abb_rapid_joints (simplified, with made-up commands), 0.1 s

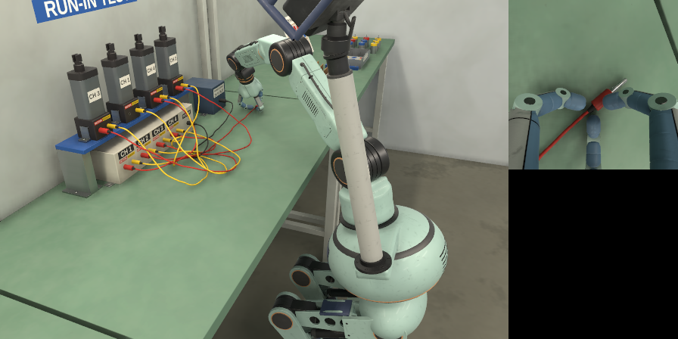R joints 37 33 66 -17 59 131, 493 -455 5, -5 -43 -90, -92 -32 21, 24, tips 0 -19 132, 19 11 132, -17 10 132. Torso joints 30. Base. Camera -189 1077 631, 36 -80 -48, -92 -40 -3
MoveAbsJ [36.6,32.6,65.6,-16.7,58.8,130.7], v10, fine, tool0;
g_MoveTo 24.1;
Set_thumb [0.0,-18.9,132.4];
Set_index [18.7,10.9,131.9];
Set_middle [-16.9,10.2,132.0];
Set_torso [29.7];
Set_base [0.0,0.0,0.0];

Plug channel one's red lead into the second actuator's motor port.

MoveAbsJ [36.6,33.1,65.7,-16.6,58.5,130.8], v40, fine, tool0;
g_MoveTo 17.4;
Set_thumb [0.0,-14.6,132.6];
Set_index [14.5,8.9,132.2];
Set_middle [-13.4,7.8,132.8];
Set_base [0.1,0.0,0.0];
